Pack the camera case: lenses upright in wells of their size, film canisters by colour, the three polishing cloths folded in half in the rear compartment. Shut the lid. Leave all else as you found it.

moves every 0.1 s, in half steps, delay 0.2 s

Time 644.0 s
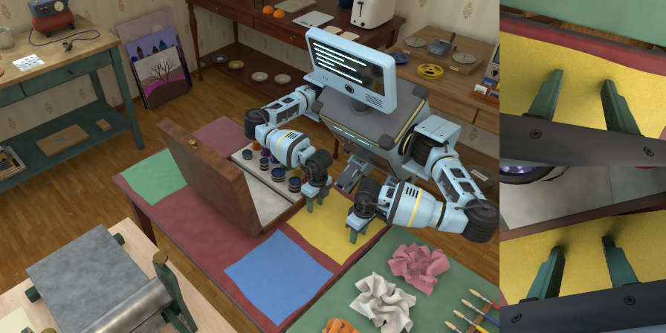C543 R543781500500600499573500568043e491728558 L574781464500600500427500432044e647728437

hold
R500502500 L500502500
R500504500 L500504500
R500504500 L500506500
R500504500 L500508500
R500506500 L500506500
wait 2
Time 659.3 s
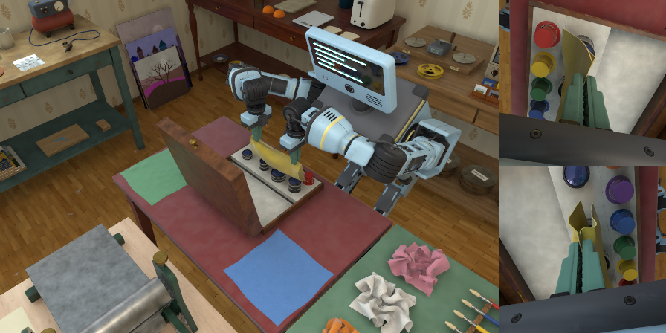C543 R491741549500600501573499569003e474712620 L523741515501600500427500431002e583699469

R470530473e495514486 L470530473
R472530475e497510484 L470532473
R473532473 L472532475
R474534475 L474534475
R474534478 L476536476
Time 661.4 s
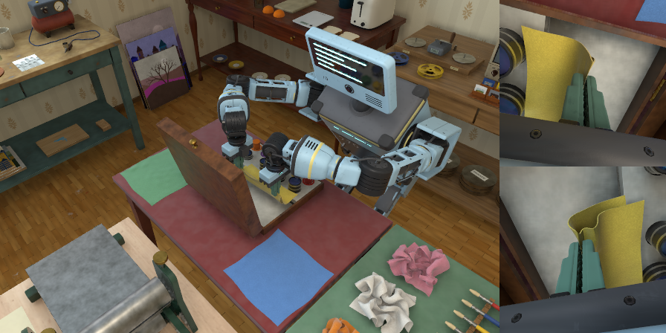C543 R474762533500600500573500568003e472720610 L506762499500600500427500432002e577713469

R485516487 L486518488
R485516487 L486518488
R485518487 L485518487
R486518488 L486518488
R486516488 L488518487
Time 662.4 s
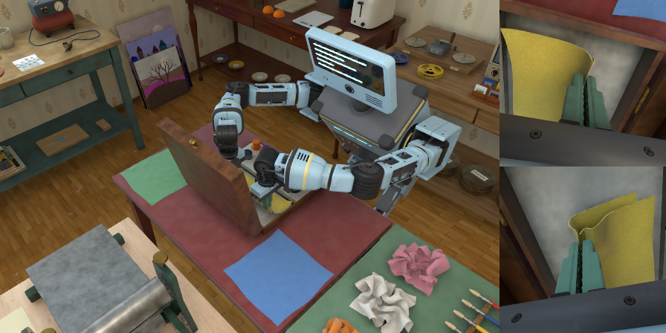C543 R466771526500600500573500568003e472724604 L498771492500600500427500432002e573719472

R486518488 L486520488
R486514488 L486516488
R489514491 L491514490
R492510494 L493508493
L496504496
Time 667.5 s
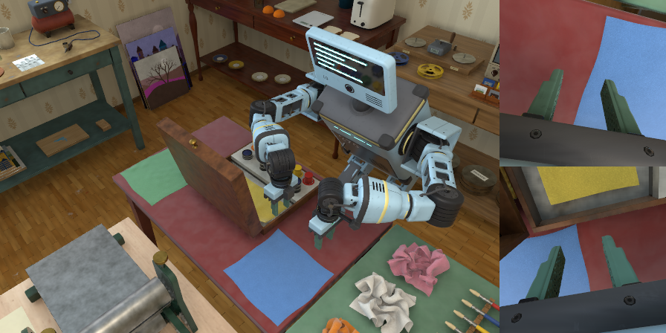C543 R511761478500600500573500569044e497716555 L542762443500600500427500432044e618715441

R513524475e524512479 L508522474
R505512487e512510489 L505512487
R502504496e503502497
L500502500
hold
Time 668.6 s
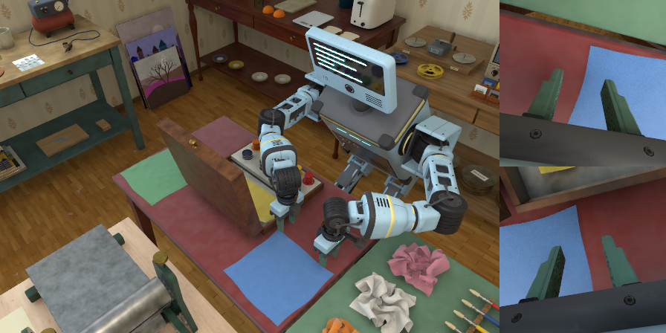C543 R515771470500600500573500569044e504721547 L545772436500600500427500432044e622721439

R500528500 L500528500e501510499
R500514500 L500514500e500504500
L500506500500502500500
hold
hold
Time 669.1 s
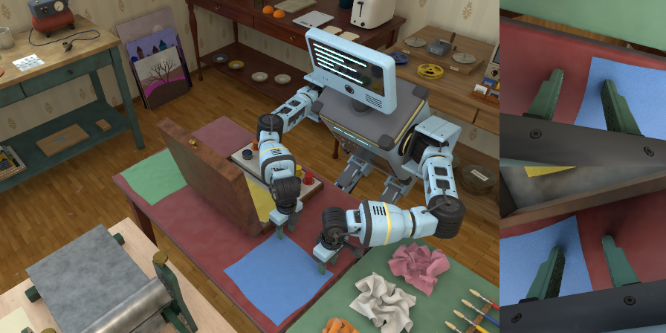C543 R515781470500600500573500568044e503726547 L545781436500600500427500432044e622725439

hold
R500500500 L500500500
R500502500 L500502500
R500504500 L500504500
R500504500 L500504500
R500504500 L500504500
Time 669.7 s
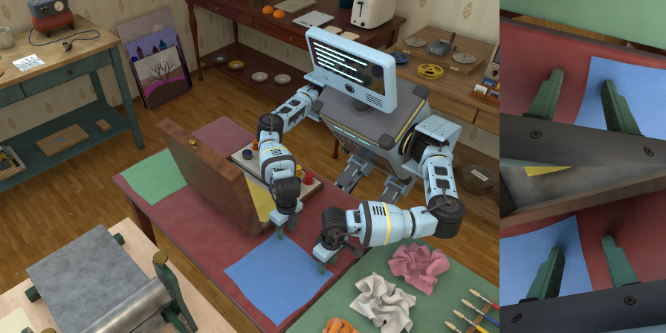C543 R515781470500600500573500568044e503726547 L544781436500600500426500432044e622725439

hold
R500504500
R500504500 L501504501
R504504504 L505504506
R511504512 L512504511
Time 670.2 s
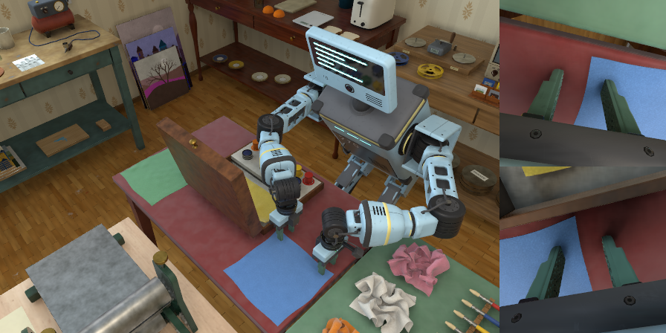C543 R515782470500600500573500568044e503727547 L544781436500600500426500432044e622725439

R520504519 L519504518
R526504522 L526504522
R527504524 L528504525
R528502525 L528504525
R530502527 L528504525
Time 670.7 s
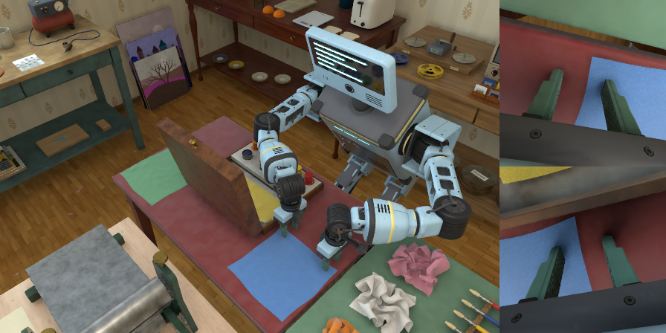C543 R519782474500600499573501568044e500726549 L549782440499600499426499432045e626725438

R530504527 L528504525
R527504527 L528504525
R528504525 L528504525
R528504525 L528504525
R528504525 L528504525
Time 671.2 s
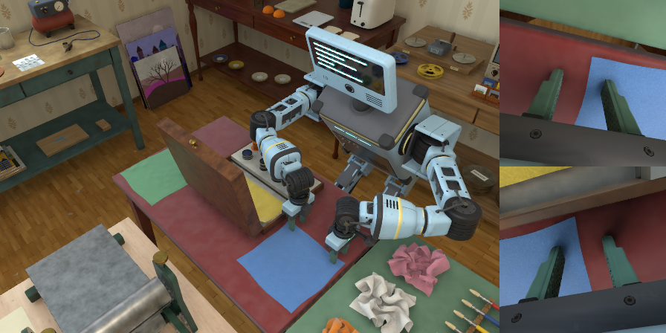C543 R526782481499600499573501568044e497726553 L556782446499600499426499432045e632725437

R527504527 L530504527
R528504525 L530504527
R528504525 L528504525
R528504525 L528504525
R527504527 L528504525
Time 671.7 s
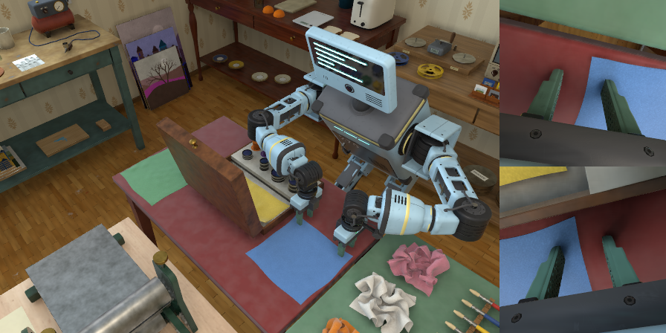C543 R533782487500600499573501568044e494727555 L563782453499600499426499432045e639726437

R527504527 L528504525
R527504527 L528504525
R528504525 L530504527
R528504525 L530504527
R528504525 L528504525
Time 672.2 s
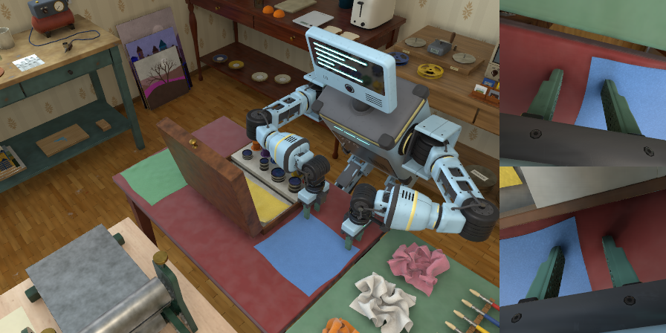C543 R540782494500600499573501568044e493727556 L570782459499600500426499432045e644726437

R524504521 L523504520
R518502516 L518504516
L511504509
hold
hold
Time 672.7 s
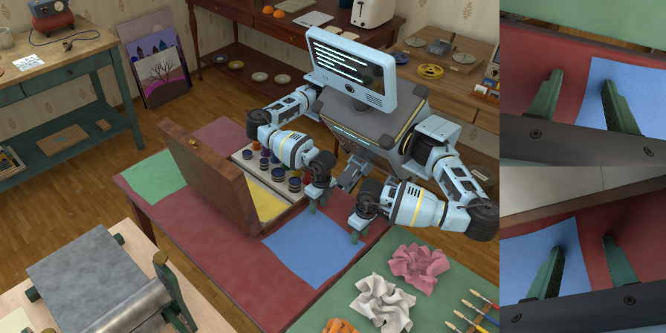C543 R546782499500600499573501568044e493727556 L575782464499600500426499432045e648727437

R501488501 L501488501500498497500
R499472499 L500472500
R485466487501498499500 L485468487
R470470473 L470472470501500499500
R458478463 L458480457
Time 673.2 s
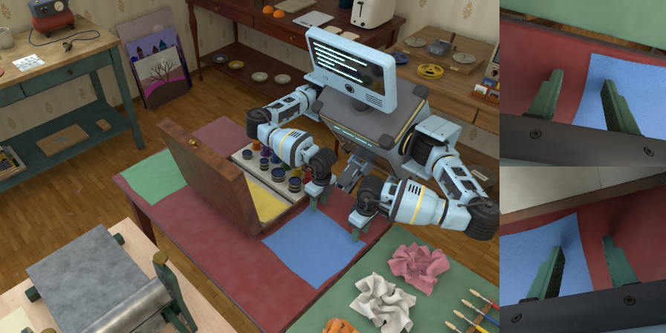C543 R545778499500600500573500568044e493726556 L575778464500600500427500432044e648726437

R451486455 L451486452
R448490455e509490492 L451490452e462490500
R448488455 L451490452e459486502
R448488455 L450488451
R450490456 L451488452
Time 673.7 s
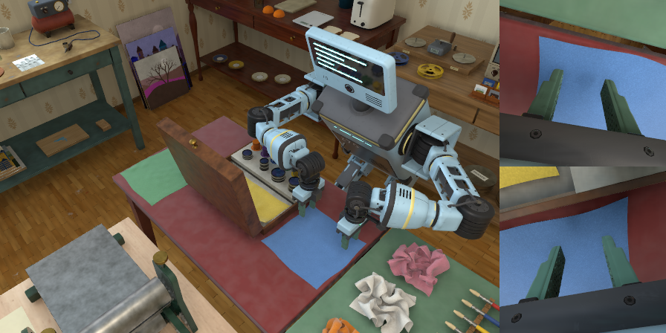C543 R533773488501600501573499569044e494723555 L563773452501600501427501432044e640724437

R461492466 L462492464
R473494476 L474494475
R489496488 L488496487
hold
L500500500
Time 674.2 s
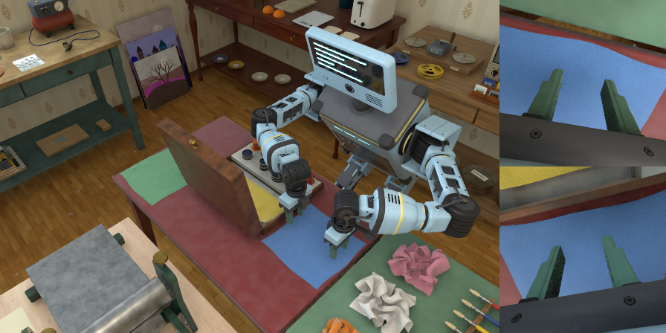C543 R523771479501600501573499569044e498722552 L553771442501600500427501432044e630723438

hold
R499502501 L500502500
R497512500 L500512500
R497524500 L501524499
R499536499500502500500 L500536497
R499542499 L499542499
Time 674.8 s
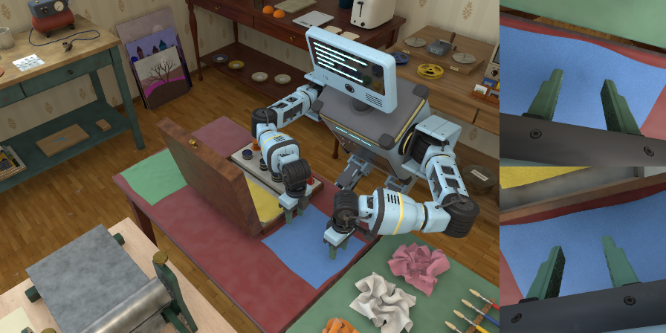C543 R522772478500600500573499569044e498723552 L553771442501600500427500432044e630723438

R500536500 L500538500
R499526501 L501526499499500501500
R499514501499500501500 L500512500
R500504500 L500504500
hold
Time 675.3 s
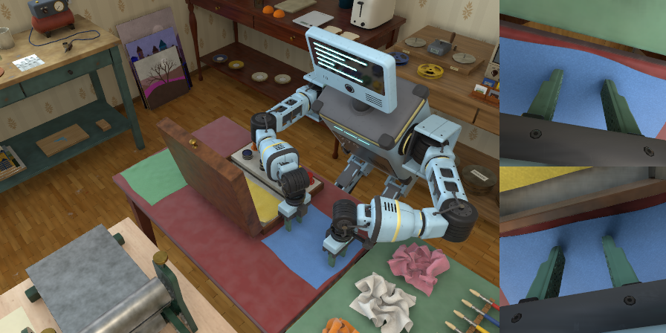C543 R522780478501600500573499568044e497728552 L553780442501600500427500432044e630727437

hold
R500502500 L500502500
R500504500 L500504500
R500506500 L500506500
R500506500 L500508500
R500506500
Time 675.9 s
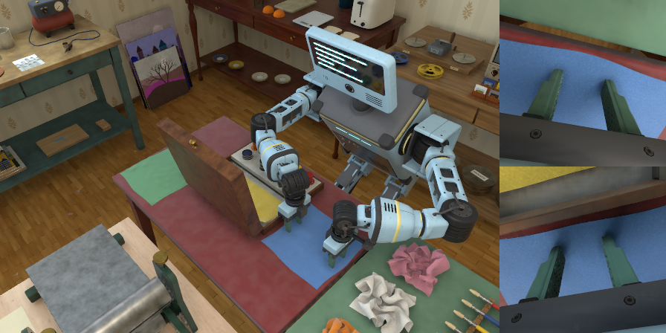C543 R522782478500600500573500568044e497729552 L553781442500600499427500432044e630728437

R500508500
hold
R500506500 L500506500
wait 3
L500508500
R500506500501500501493 L500508500500500500492
L500506500
R499506499500500500500
hold
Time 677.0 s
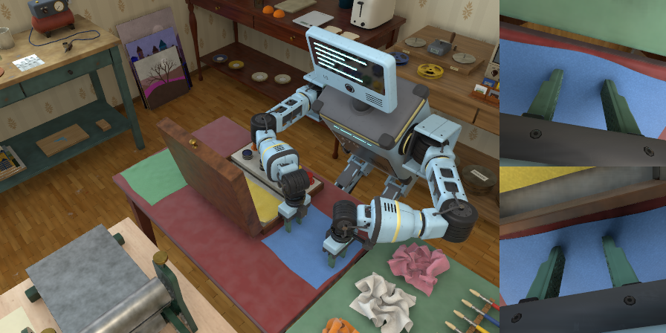C543 R522782479500600500573500568039e497729552 L553781442500600499427500432044e630728437

R499508499500500500494 L499508499501500501494
hold
R499506499
hold
R499506499500500500493 L499506499500500500493
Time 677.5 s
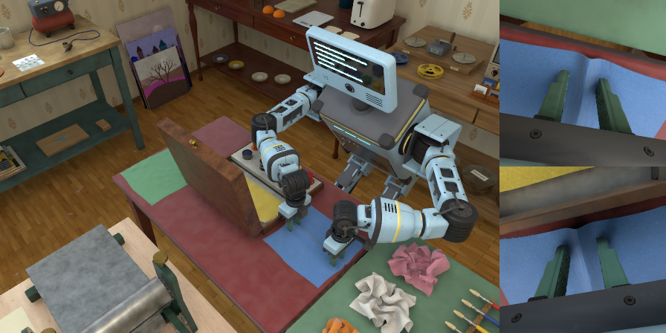C543 R522782479500600501573500568032e497729552 L553781442500600500427500432031e630728437

hold
hold
R499508499
R499508499499500499494 L499508499500500500494
R499506499
hold
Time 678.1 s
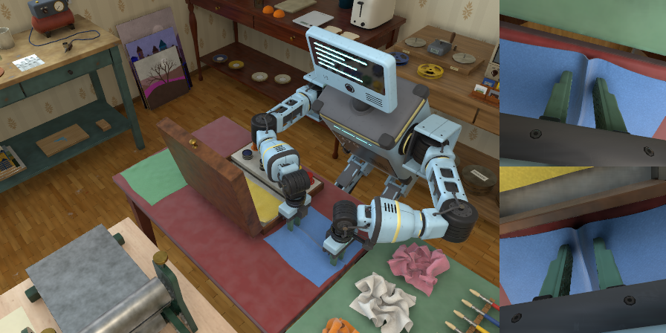C543 R522782478500600501573500568020e498729552 L553781442500600500427500432020e630728437

hold
R497508500500500500493 L499506499500500500493
hold
hold
R499506499
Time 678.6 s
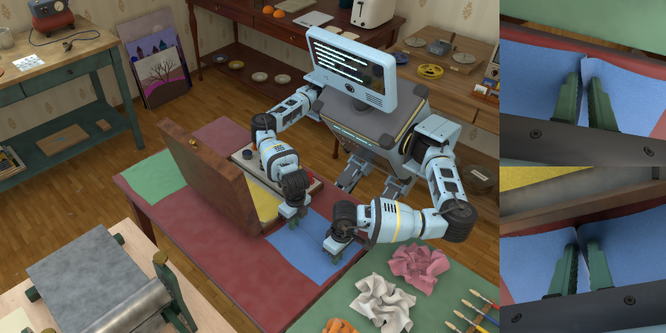C543 R522782478500600500573500568013e497729552 L553781442500600500427500432013e630728437

R499506499501500501495 L501508499500500500495
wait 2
R497508500 L499506499
R497506500500500500495 L499506499500500500495
L500508497
hold
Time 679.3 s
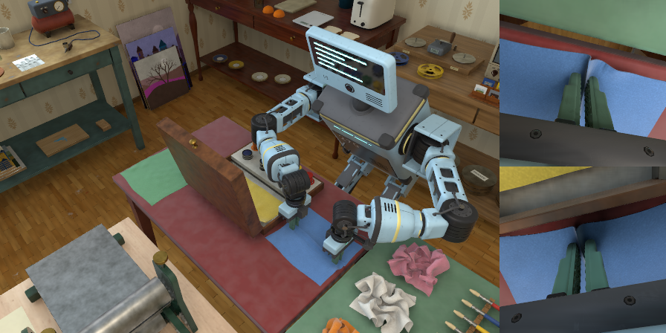C543 R522782478500600501573500568007e498729552 L553781442500600500427500432007e630728437

R499508499
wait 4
R497494500 L501494499
R497478500 L501478499
R500460500499500499500 L500460500
R501448501 L500448500
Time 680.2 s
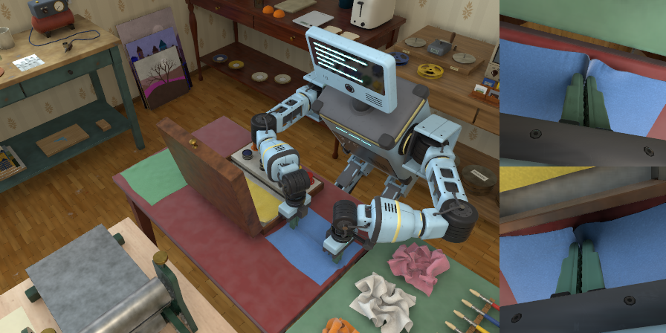C543 R522781478500600501573500568002e497729552 L553780442500600500427500432002e630728437

R500442500 L500444500
R500444500 L500444500
R501446501 L501444501
R501446504 L503444503
R501446507e503466506 L504448507e500472506
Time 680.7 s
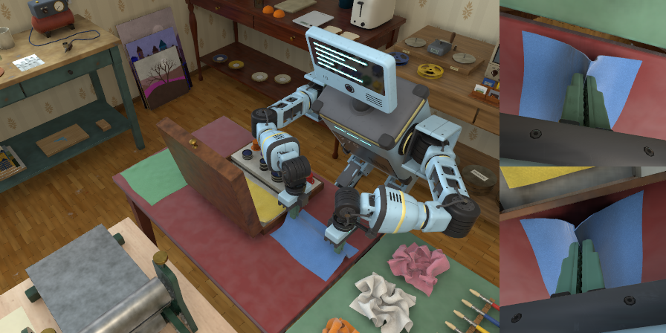C543 R522767478500600500573500568002e498722552 L553766442500600500427500432002e630723438

R505450512 L505452512e501474504
R508452517 L508452517e501476504
R509454522 L509454522e501478504
R510456529 L511458530501502499500e501480504
R513458532e490470522 L512460535
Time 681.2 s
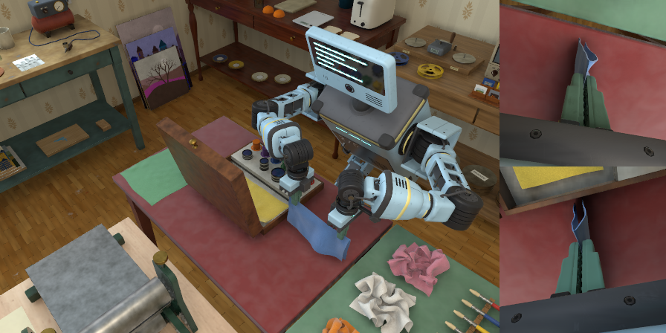C543 R523752482500600500573500568002e499714553 L554752445500600500427500432002e630716439

R512460535e490460528 L514460536500500500500
R512460535e490464528 L514462536
R510466537 L510466537
R504470540 L504472540
R497478541 L497478541
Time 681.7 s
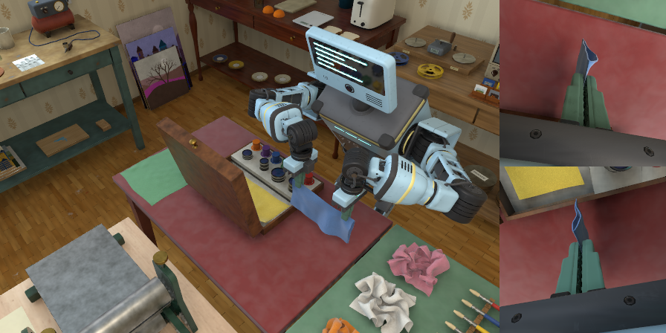C543 R526741491500600500573500568002e496705559 L558741454500600500427500432002e630710440

R491482543 L492482545
R485490546 L486490547
R479494549 L479496549
R476498548e471498548 L476498548
R474500548e473490554 L475498550
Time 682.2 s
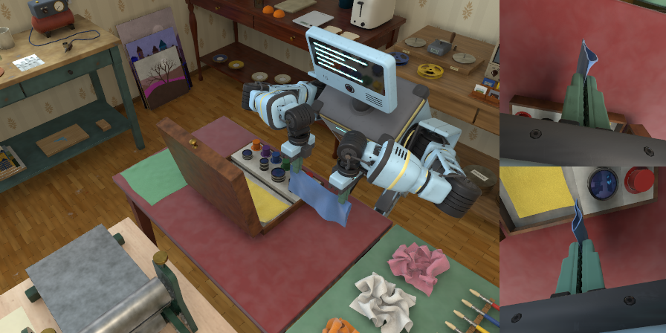C543 R524736502500600500573500568002e491703567 L556736467500600500427500432002e626706442

R474500548500500500500e476486557 L475500550
R475500550e476492557 L473500551
R475500550e478498553 L474500548
R474502548 L474500548
R474502548 L475500550e462486521
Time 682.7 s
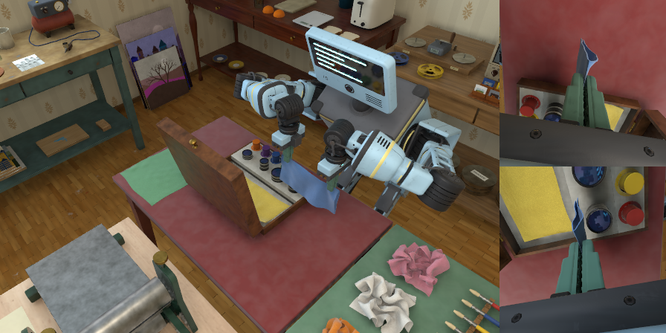C543 R518736515500600499573500568002e483701581 L550736479500600500427500432002e616704445

R475500550 L475500550501500499500e464486522
R473500551 L475500550e464488522
R472500550 L475500550e462490524
R474500548 L475500550e463490525
R475500550 L474500548e462488529
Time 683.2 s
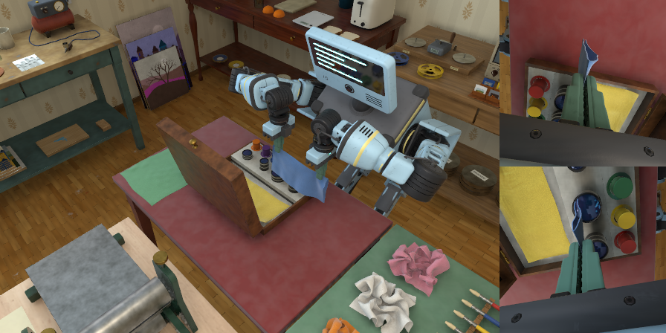C543 R510736530500600500573500568002e478703595 L542736494501600500427501432002e605700451

R475500550 L472500550
R475500550 L475500550
R474502548 L475500550
R474502548 L475498550
R474500548 L475500550
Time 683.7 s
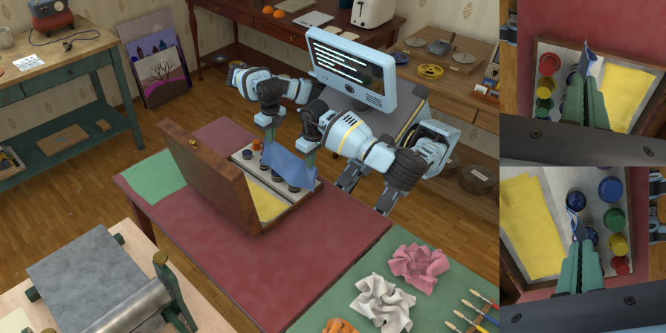C543 R503736543500600500573500568002e475706610 L535736508501600500427500432002e595698459

R475500547e500510557 L476500548501500501500
R480500537 L480500537
R486500526 L486500526
R494500514
L497500503
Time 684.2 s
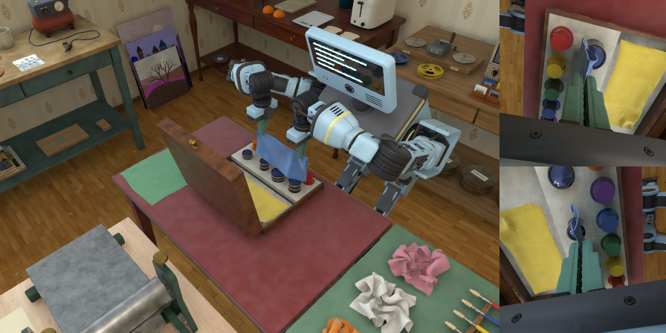C543 R497736555500600500573500568002e475710623 L529736520500600500427500432002e586696468

hold
hold
hold
hold
hold
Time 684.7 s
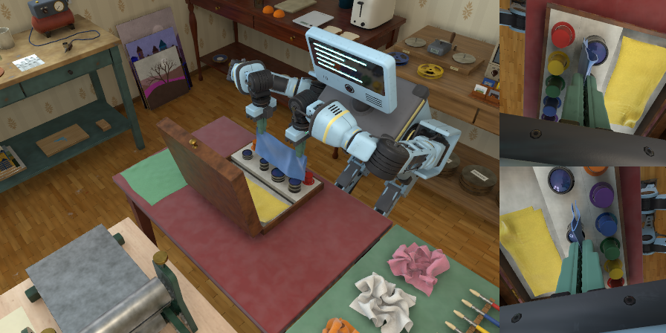C543 R496736556500600500573500568002e475710625 L528736521500600500427500432002e584696469

hold
hold
hold
R499502499
R493506493 L495506494
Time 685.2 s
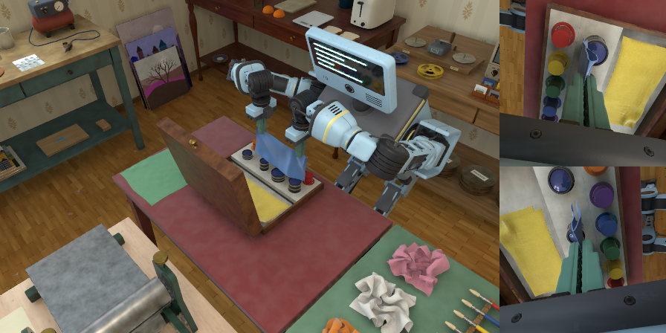C543 R496736556500600500573500568002e475710625 L528736521500600500427500432002e584696469

R485512487 L488512487
R478518479 L480520481e496508498
R474524475 L473524476e494510500
R472526475 L472526475
R470524473 L472526475
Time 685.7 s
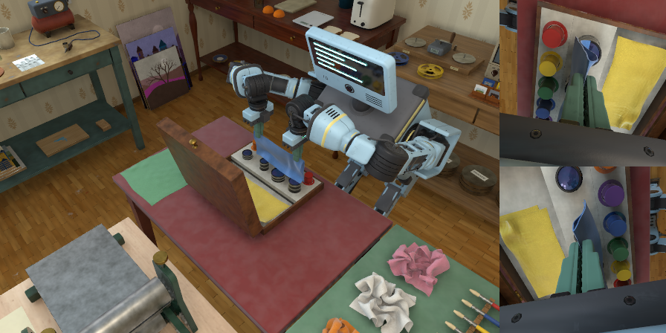C543 R493739552500600500573500568002e474711623 L525739517500600500427500432002e584698469

R472524472 L472526475
R473526473 L473528476
R472526475e498506489 L473528476
R474528475 L473526476
R474528475 L474530478
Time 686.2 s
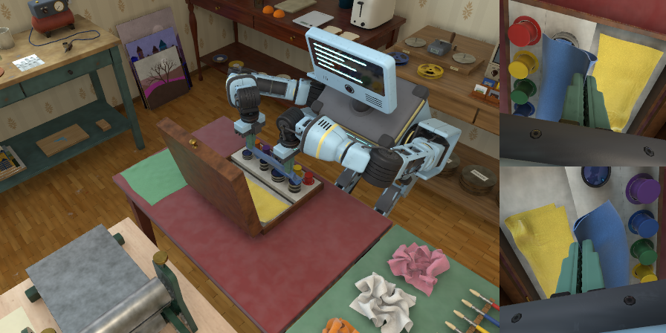C543 R485747545500600500573500568002e473715618 L517747510500600500427500432002e582703468

R476530476 L474532478497500500500
R476532479 L477534478
R477532480 L478530479500500500500e491514502
R482526484 L482526484e494508503
R489518488 L488518489
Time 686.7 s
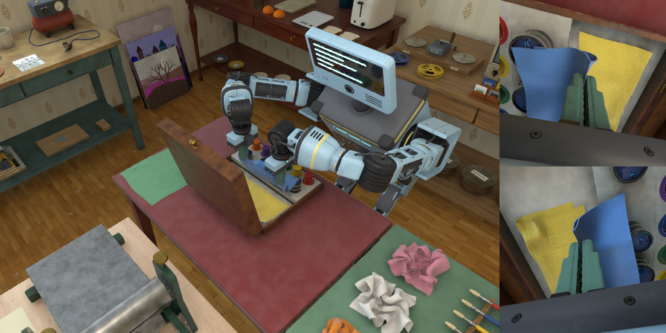C543 R478755539500600500573500568002e472718614 L510755504500600499427500432002e579708469

R495508494 L493508495
R499502499 L499502499
hold
hold
hold
